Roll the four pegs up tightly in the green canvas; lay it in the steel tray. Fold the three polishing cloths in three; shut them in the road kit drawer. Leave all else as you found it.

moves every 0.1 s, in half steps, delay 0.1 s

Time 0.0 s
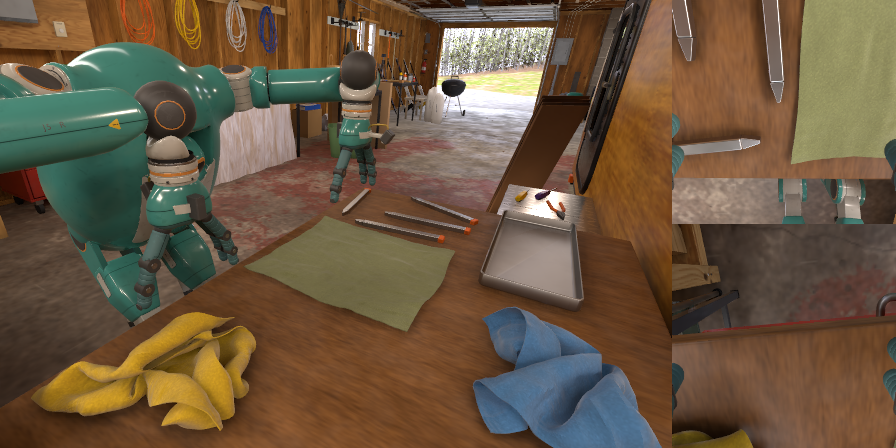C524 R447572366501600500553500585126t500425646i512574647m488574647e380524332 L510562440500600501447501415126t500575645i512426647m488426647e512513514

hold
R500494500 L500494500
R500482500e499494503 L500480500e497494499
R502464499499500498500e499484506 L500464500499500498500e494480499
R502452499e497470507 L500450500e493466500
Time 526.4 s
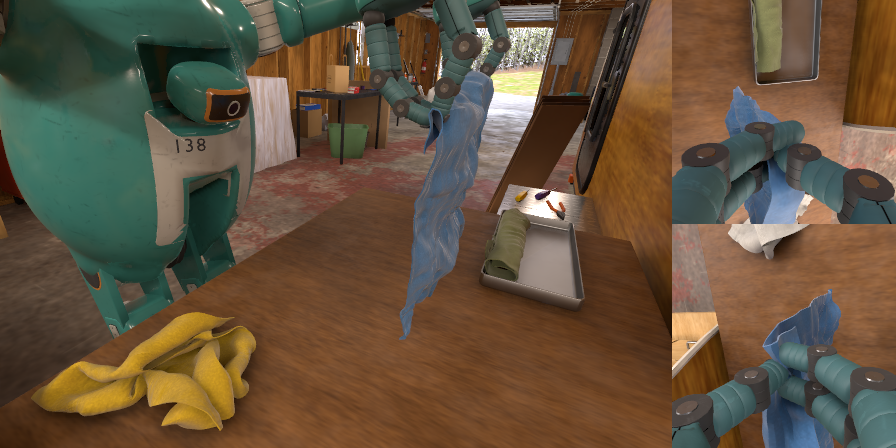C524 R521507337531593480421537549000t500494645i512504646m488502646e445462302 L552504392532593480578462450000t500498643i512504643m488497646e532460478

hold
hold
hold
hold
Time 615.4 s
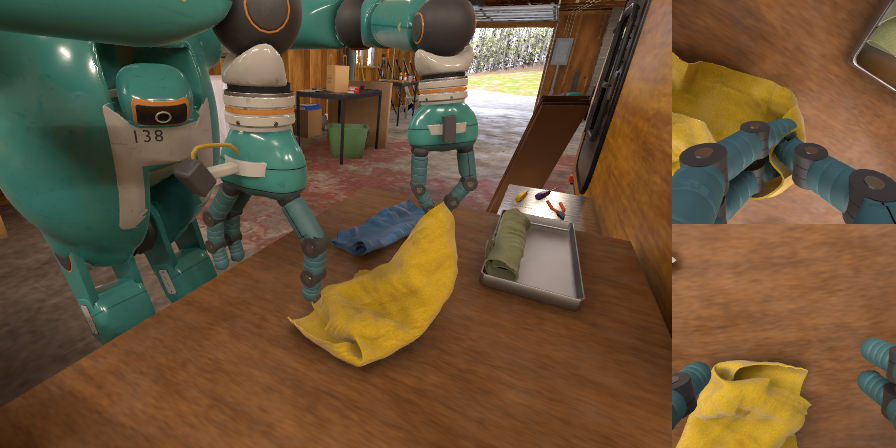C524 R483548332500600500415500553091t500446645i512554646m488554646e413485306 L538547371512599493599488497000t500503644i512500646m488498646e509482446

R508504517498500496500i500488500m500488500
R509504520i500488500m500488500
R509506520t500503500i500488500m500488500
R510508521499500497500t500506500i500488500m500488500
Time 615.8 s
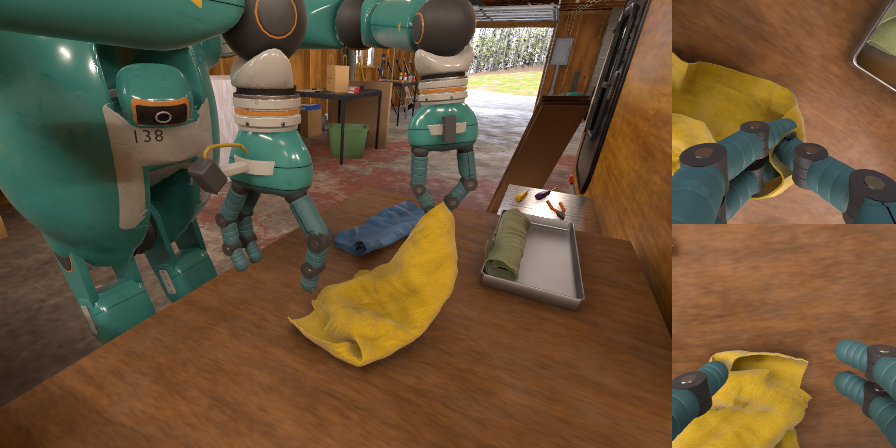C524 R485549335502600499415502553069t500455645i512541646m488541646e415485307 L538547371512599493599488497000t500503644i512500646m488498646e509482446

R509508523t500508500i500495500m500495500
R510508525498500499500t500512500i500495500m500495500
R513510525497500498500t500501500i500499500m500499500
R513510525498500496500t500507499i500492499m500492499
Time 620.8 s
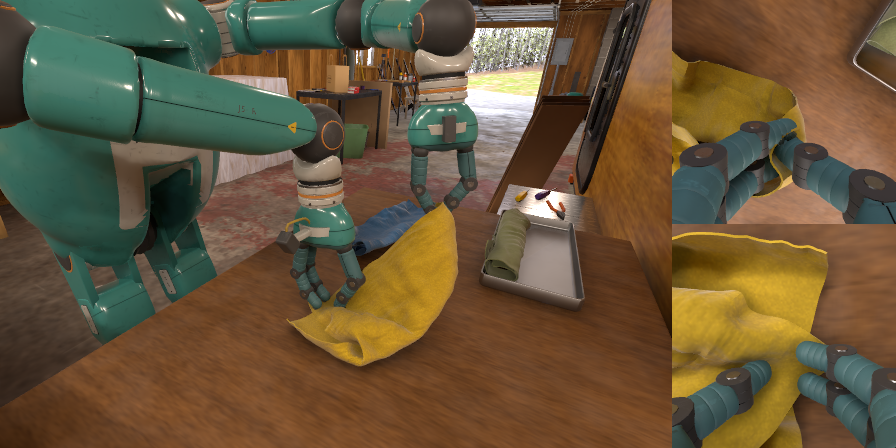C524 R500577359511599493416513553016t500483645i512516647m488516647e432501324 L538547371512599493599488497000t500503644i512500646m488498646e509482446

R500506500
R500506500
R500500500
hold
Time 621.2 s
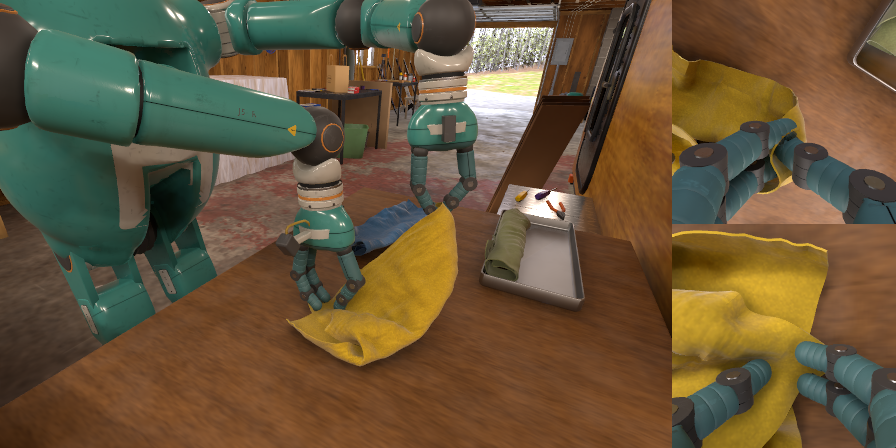C524 R500577360511599493416513553015t500483645i512515646m488516646e432502324 L538547371512599493599488497000t500503644i512500646m488498646e509482446

hold
hold
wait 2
R498500503i500501500 L500502500
R493500507 L499506502
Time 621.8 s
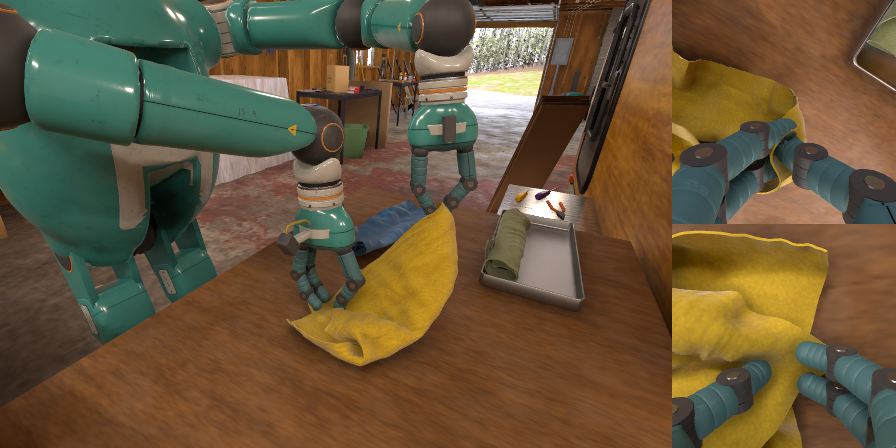C524 R500577360511599493416513553016t500483645i512515646m488516647e432502324 L538547371512599493599488497000t500503644i512500646m488498646e509482446

R491500511502500501500i500502501 L499510502
R487500513 L499510502
R485500516 L497512501
R483500515 L496514502
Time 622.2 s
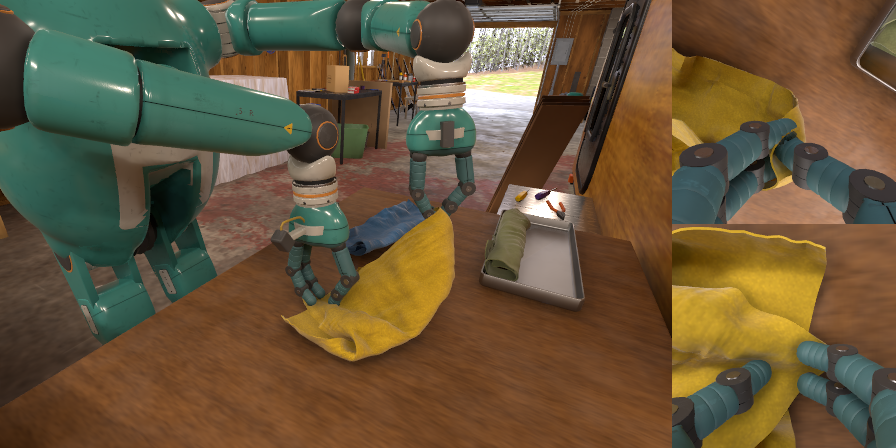C524 R497577362510599494416512553016t500483645i512516647m488516647e432502324 L538549372512599493599488497000t500503644i512500646m488498646e509483447

R483500515 L496514502
R485502516 L496512502
R485502516i500500499 L497512501
R486500515 L499512502
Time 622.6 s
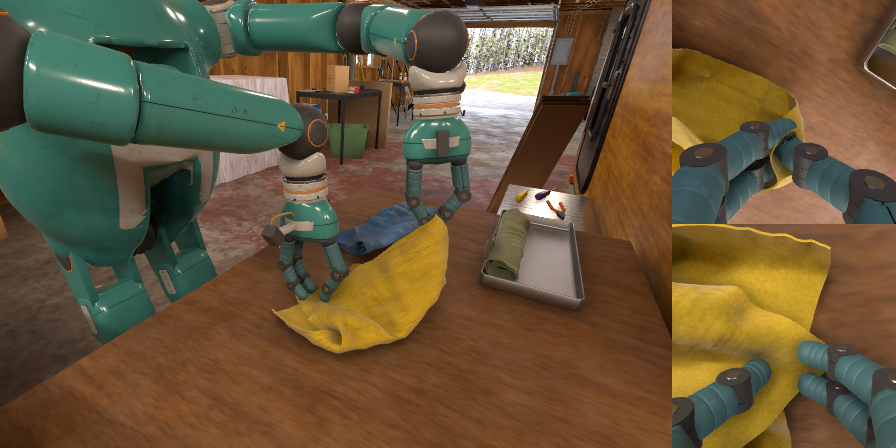C524 R494577366510599494416512553016t500483645i512516647m488516647e431502323 L537552372512599493599488496000t500503644i512500646m488498646e510484447

R491500511 L499510502
R495500508 L499506502
R497500505
Ri500500501
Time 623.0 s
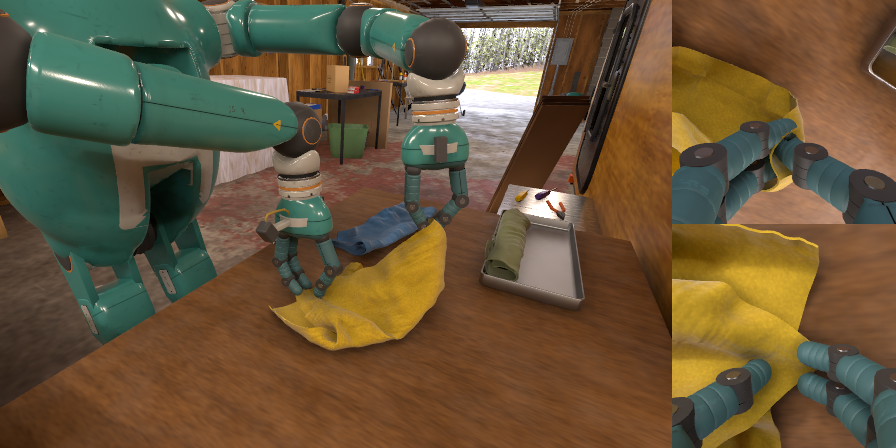C524 R492577368510599494416512553016t500483645i512516646m488516647e431502323 L537553372512599493599488497000t500503644i512500646m488498646e510485447

hold
hold
R498484499t500498500i500501500m500502500
R498466499502500501500t500496500i500503500m500504500
R499458497t500495500i500504500m500504500
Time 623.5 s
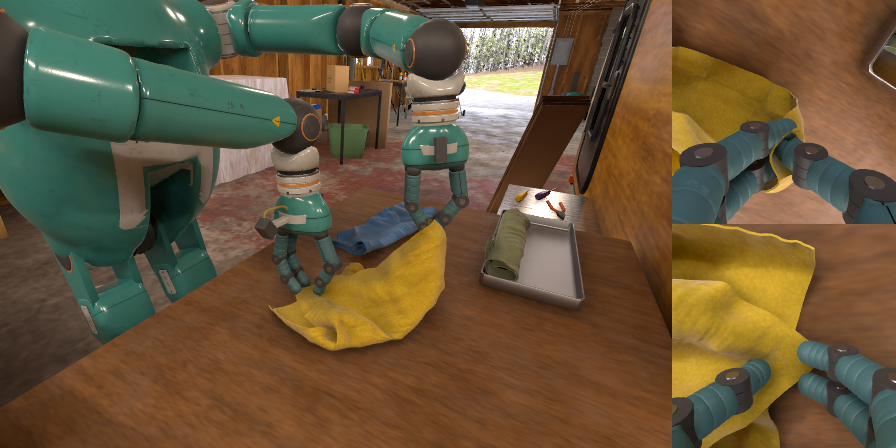C524 R492575368510599494416512553018t500482645i512517647m488517647e431502323 L537553372512599493599488497000t500503644i512500646m488498646e510485447

R499460494502500504500m500503500
R494466487501500506500
R489472476503500507500
R487474465506500506500
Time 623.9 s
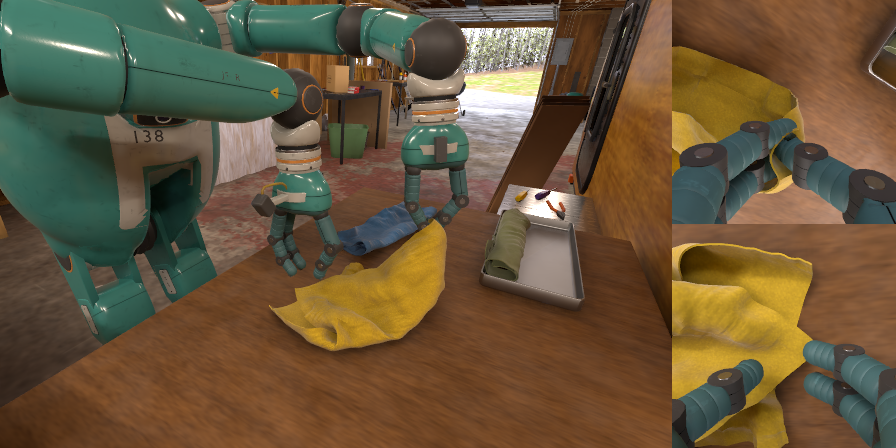C524 R491568366508600495416509553025t500478645i512520647m488520647e430497321 L537553372512599493599488497000t500503644i512500646m488498646e510485447

R483476456506500506500
R481480455503500507500
R483484456503500507500
R486488463503500507500
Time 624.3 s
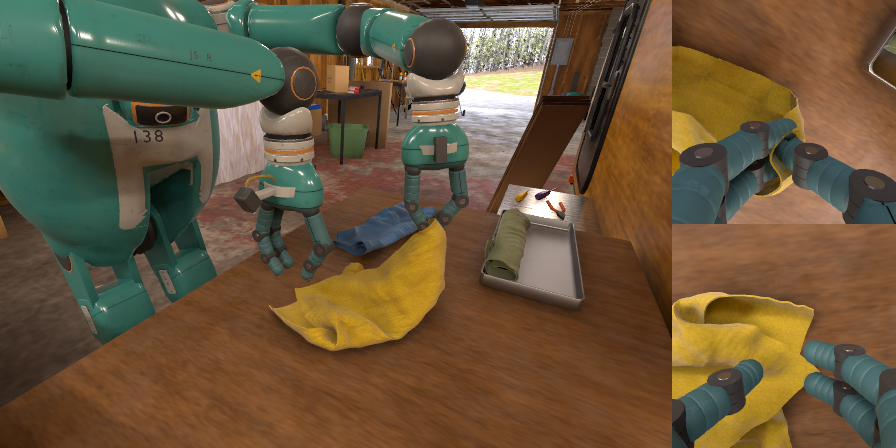C524 R487562357503600499415503553026t500478645i512521647m488521647e425494315 L537553372512599493599488497000t500503644i512500646m488498646e510485447

R488492471502500504500
R494496484
hold
hold
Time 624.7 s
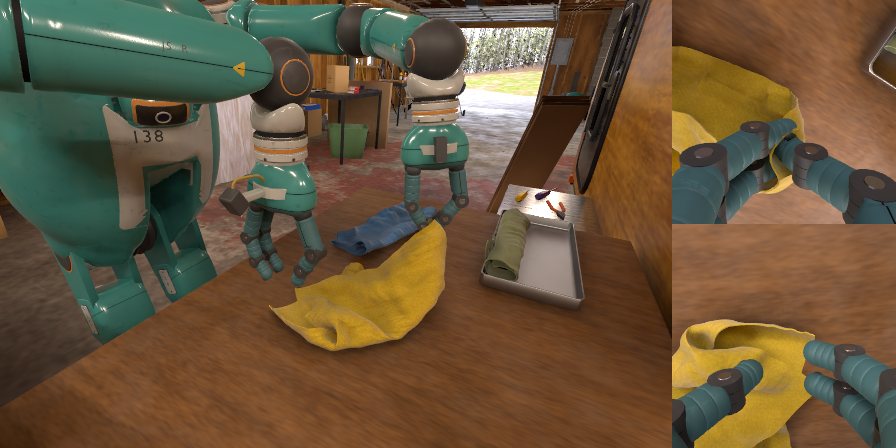C524 R485560351500600500415500553026t500478645i512521647m488521647e421493312 L537553372512599493599488497000t500503644i512500646m488498646e510485447

R502506501499506502500t500504500i500496500m500496500
R502512501499512502500t500506498i500494498m500495498
R502518504500518500500t500503500i500497500m500497500e505504503
R504520505500522500500t500506498i500494498m500495498
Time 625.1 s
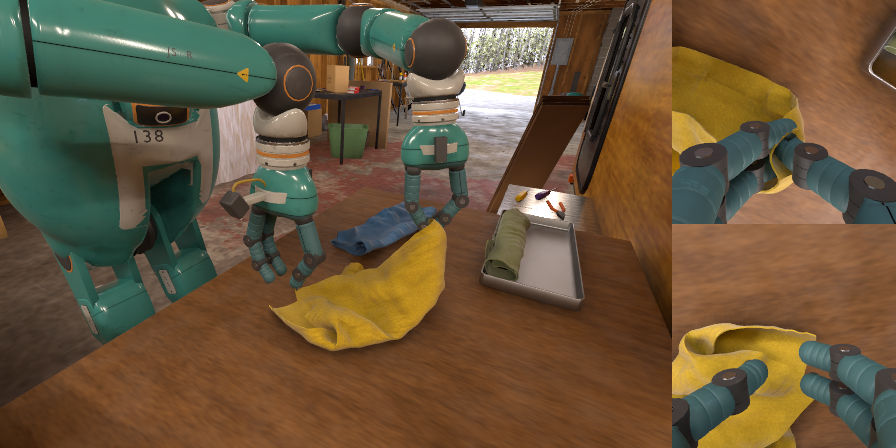C524 R485562352500600500419500559018t500482645i512517646m488517646e422494312 L537553372512599493599488497000t500503644i512500646m488498646e510485447

R504522505500526500500t500512496i500490497m500490497 L500500500
R505524503500526500500t500499501i500501501m500501501
R503524502500526500500i500505502m500504502
R503522502500524500500i500506502
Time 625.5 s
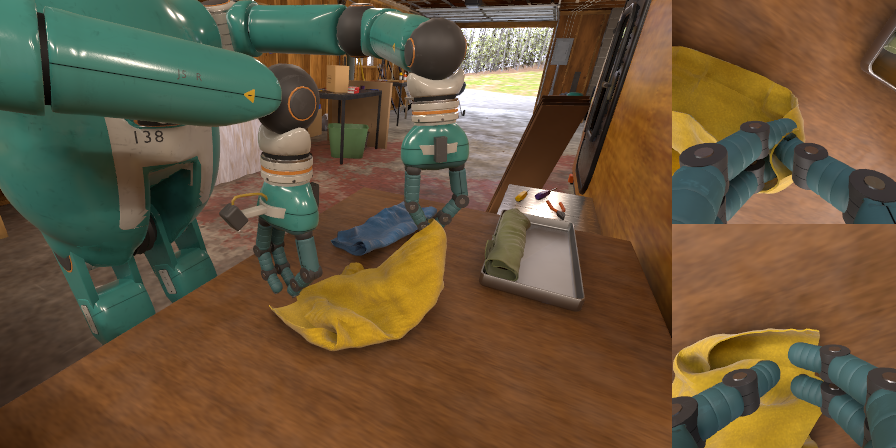C524 R486567353500600500432500573009t500487644i512513646m488513645e423496314 L537553372512599493599488497000t500503644i512500646m488498646e510485448

R503516502500518500500
R502512504500514500500
R501506503
hold
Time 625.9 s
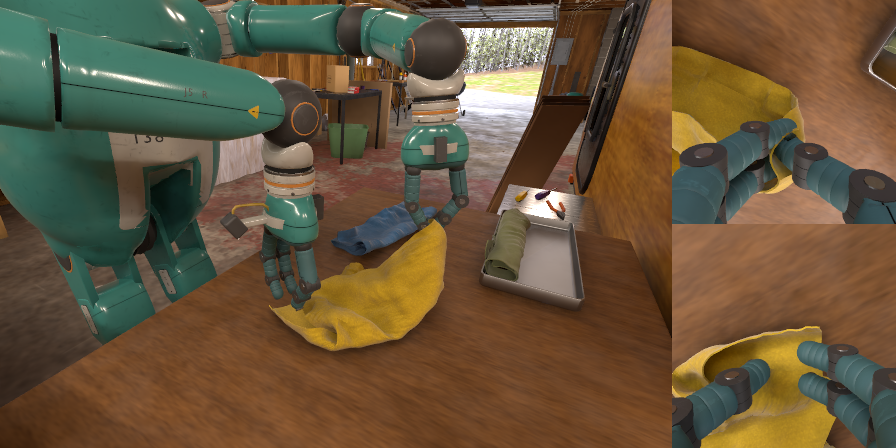C524 R487570353500600500442500581017t500482645i512517647m488517647e424498315 L537553372512599493599488497000t500503644i512500646m488498646e510485448

hold
R500506500t500498500i500502500m500502500
R500512500
R501516498
R501518498
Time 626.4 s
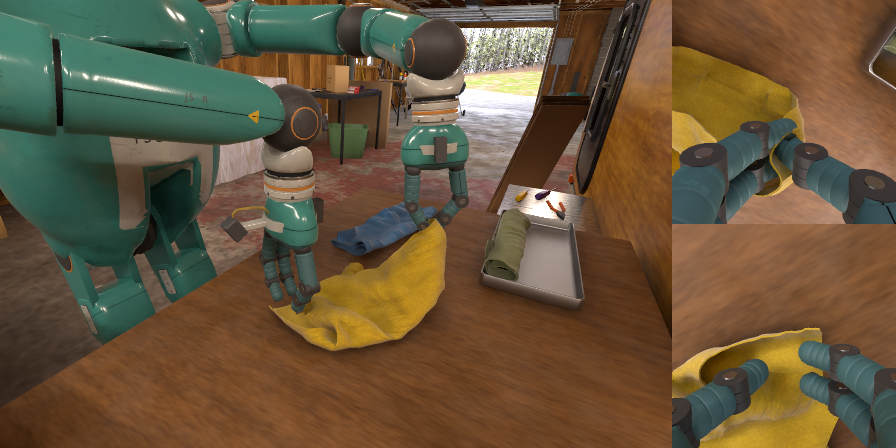C524 R487572353500600500442499581020t500481645i512518647m488518647e424499315 L537553372512599493599488497000t500503644i512500646m488498646e510485447

R501520498
R500520500
R500516500
R500512500
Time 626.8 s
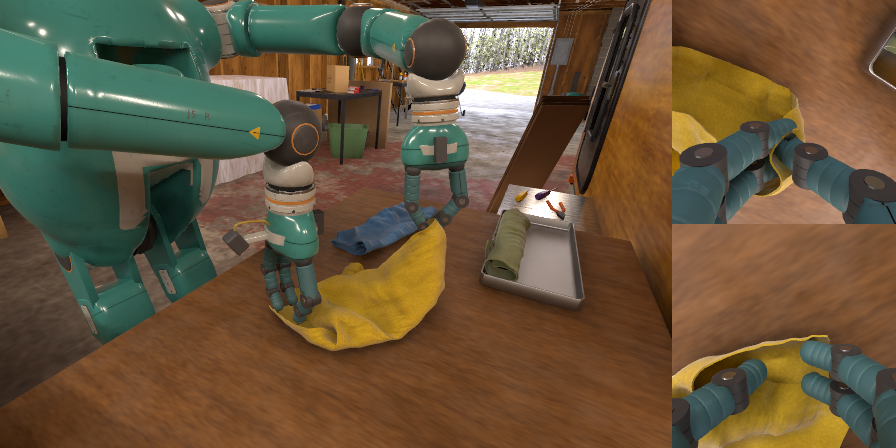C524 R487576353500600500442500581021t500480645i512518647m488519647e424502315 L537553372512599493599488497000t500503644i512500646m488498646e510485447

R500506500
R500502500
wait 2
R500502500
R500504500
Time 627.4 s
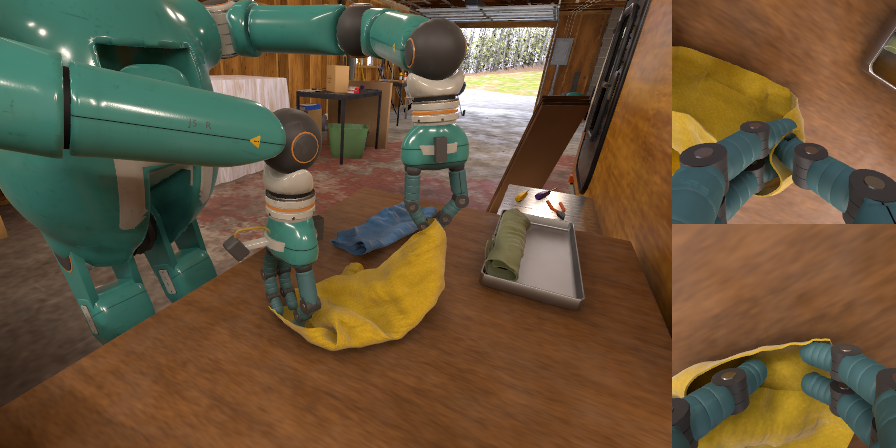C524 R487577353500600500442500581021t500480645i512519647m488519647e424503316 L537553372512599493599488497000t500503644i512500646m488498646e510485447

R500508500
R500508500
R498510499
hold
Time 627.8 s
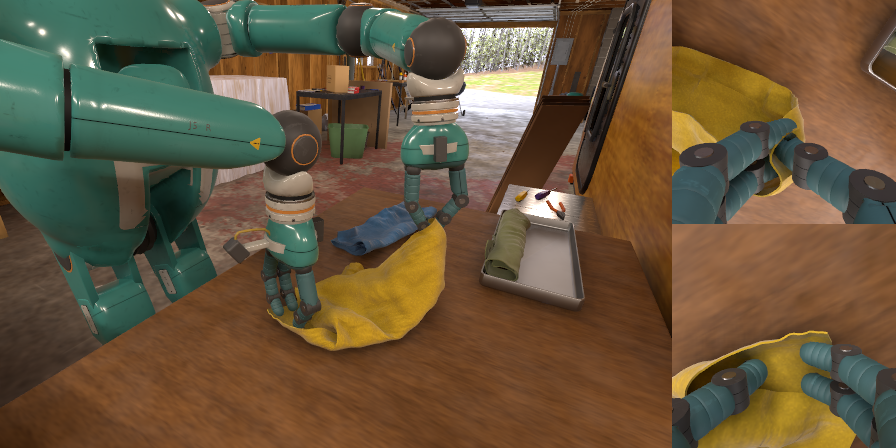C524 R487578353500600500442500581021t500481645i512518647m488518647e424503316 L537553372512599493599488497000t500503644i512500646m488498646e510485447

R498508499t500504500i500495500m500495500
hold
Rt500504500
R499506497t500504500i500496500m500495500
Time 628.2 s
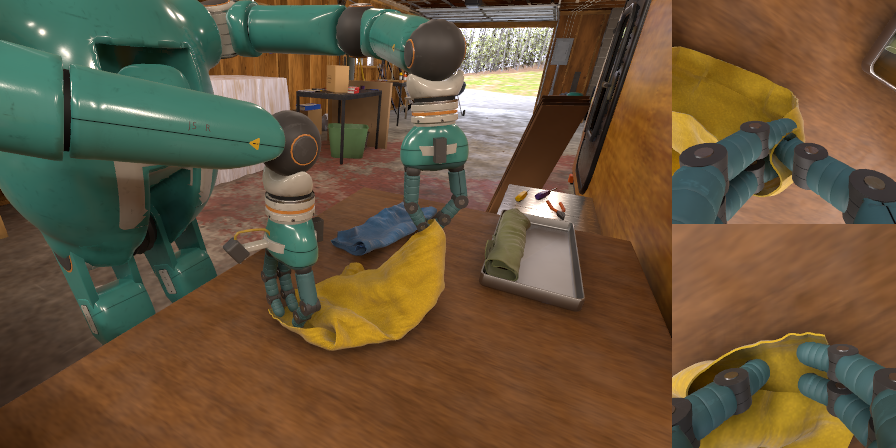C524 R487578353500600500441500581017t500482645i512516646m488516646e424503316 L536554372512599493599488497000t500503644i512500646m488498646e510486447

Rt500504500i500496500
Rt500504500i500496500m500496500
R498506499t500504500i500496500m500496500
Rt500504500i500496500m500496500
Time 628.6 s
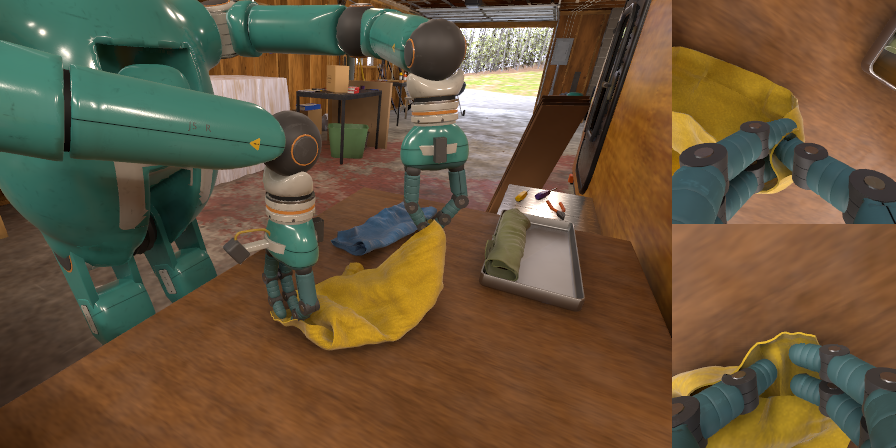C524 R487578353500600500441500581008t500487645i512511646m488511646e424503316 L536553372512599493599488497000t500503644i512500646m488498646e510486447

Ri500496500m500496500
Rt500504501i500496501m500496501
R498508499i500496501m500496501
Rt500504500i500496500m500495500
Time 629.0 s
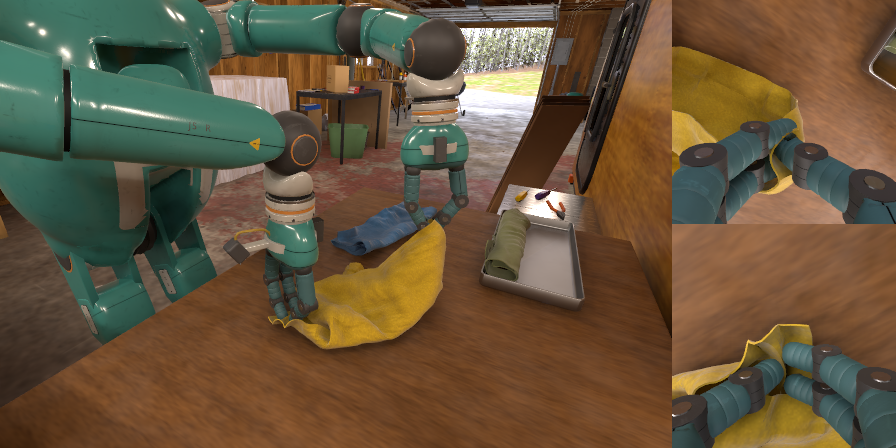C524 R487578353500600500441500581000t500491645i512507646m488507646e424503316 L536553372512599493599488497000t500503644i512500646m488498646e510485447

Rt500500499i500494499m500494499
R498508499t500508496i500494497m500494497
Rt500519491i500486493m500486493
Rt500529483i500479488m500479488
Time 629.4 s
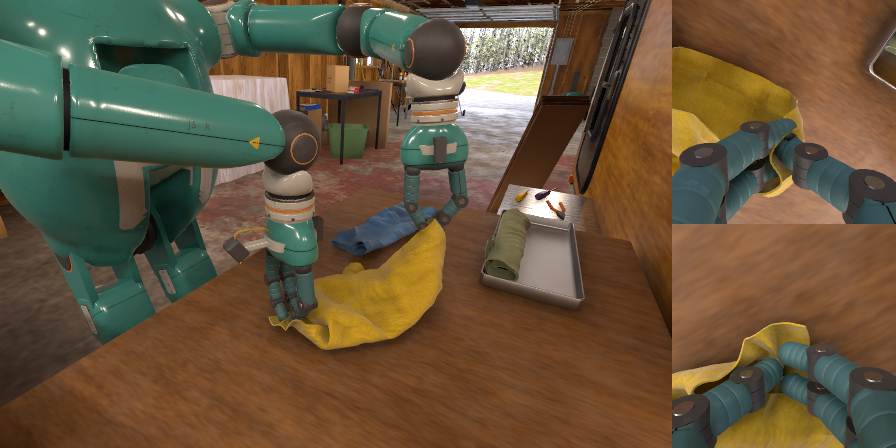C524 R487578353500600500441500581000t500491646i512505647m488504647e424503316 L536553372512599493599488497000t500503644i512500646m488498646e510486447

Rt500530481i500477487m500478487
hold
Rt500528482
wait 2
R499498497
R499494497
